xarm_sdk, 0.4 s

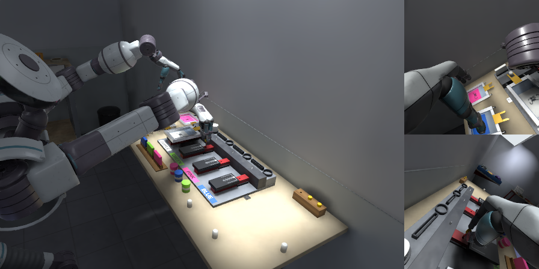R 856 106 955, 1 -14 -99, -2 -99 14, 3, tips 22 41 154, 25 72 155, 9 55 78. L 824 433 1123, 0 0 -100, -100 0 0, 119, tips 22 14 152, 30 -130 154, 6 -130 154. Base. Camera 189 -932 1616, 47 75 -46, 86 -51 4
right.set_servo_cartesian([855.6, 106.4, 954.6, 171.8, -1.0, -1.0])
right.set_gripper_position(18)
right.move_thumb(21.8, 40.7, 153.7)
right.move_index(24.8, 71.7, 155.4)
right.move_middle(8.5, 55.5, 78.4)
left.set_servo_cartesian([823.5, 433.1, 1123.1, -179.7, 0.0, -90.1])
left.set_gripper_position(850)
left.move_thumb(21.5, 13.6, 151.9)
left.move_index(29.9, -129.6, 153.6)
left.move_middle(5.8, -130.2, 154.5)
base.move(0.0, 0.0, 0.0)

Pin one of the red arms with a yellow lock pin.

right.set_servo_cartesian([854.2, 107.3, 953.1, 171.3, -1.1, -1.0])
right.set_gripper_position(0)
right.move_thumb(23.1, 48.9, 151.7)
right.move_index(25.5, 63.5, 152.9)
right.move_middle(8.5, 55.5, 78.3)
left.set_servo_cartesian([823.4, 433.2, 1123.5, -179.7, 0.0, -90.1])
base.move(0.0, 0.1, 0.0)
